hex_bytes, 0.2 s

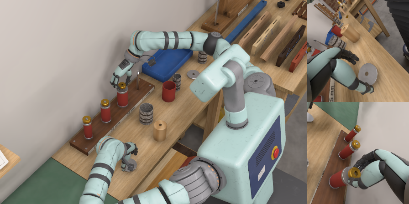R -90 1216 1249, 0 100 1, -85 0 -53, 25, tips 12 20 104, 17 58 105, 3 59 105. L -53 1315 953, 0 100 1, -46 1 -89, 69, tips 12 1 104, 18 -80 106, 3 -80 106. Base. Camera 1350, 2 72 69, 100 -3 0

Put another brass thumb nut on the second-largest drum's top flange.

8038027FF812804D24DCF7FF79382380684B8177FB8288198048027FD800800800259800800800800800800800800800800800800
